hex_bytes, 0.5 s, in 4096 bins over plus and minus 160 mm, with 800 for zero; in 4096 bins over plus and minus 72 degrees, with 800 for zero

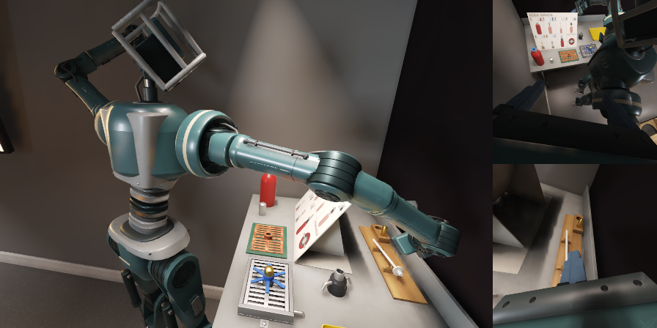R 498 420 589, 27 57 77, 89 -45 3, 0. L -364 -44 1010, 56 74 -37, -57 2 -82, 110. Base. Camera 573, 1 31 95, 100 -4 0

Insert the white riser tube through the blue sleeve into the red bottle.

4C45DC77678D6D080FBED800800800800800800000800800800
